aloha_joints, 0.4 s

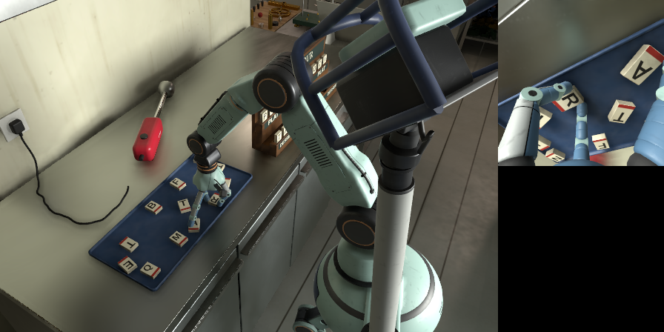R joints 15 25 110 4 37 -37, 429 -118 21, -1 0 -100, 94 33 -1, 92, tips 0 -24 146, 98 57 127, -21 14 147. Torso joints 268. Base. Camera 42 705 971, 23 -71 -66, -96 -29 -1
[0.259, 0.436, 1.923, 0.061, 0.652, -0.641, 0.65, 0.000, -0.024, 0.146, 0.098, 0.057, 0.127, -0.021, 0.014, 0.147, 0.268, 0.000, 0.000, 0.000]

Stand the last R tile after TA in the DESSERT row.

[0.279, 0.405, 1.935, 0.077, 0.654, -0.647, 0.54, 0.000, -0.018, 0.143, 0.097, 0.056, 0.126, -0.016, 0.004, 0.143, 0.268, 0.000, 0.000, 0.000]
